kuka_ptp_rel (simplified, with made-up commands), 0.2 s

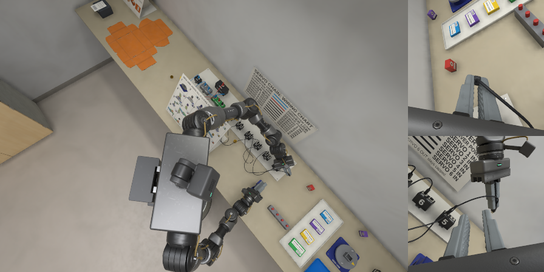R joints 19 10 -65 76 13 9 -35, 521 96 969, 66 76 0, 40 -34 85, 20. L joints 55 37 -80 76 -19 -8 21, 680 181 978, 58 -53 -62, -80 -23 -56, 8. Torso joints 929. Base. Camera 87 -95 2284, 2 33 -94, 99 11 6

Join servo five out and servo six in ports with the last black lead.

R: PTP_REL {A1 -0.36, A2 0.59, A3 -0.03, A4 0.88, A5 0.09, A6 -0.18, A7 -0.11}
L: PTP_REL {A1 -0.52, A2 -1.83, A3 2.30, A4 -1.95, A5 -0.95, A6 -4.17, A7 6.13}
L: GRIP(0.0)
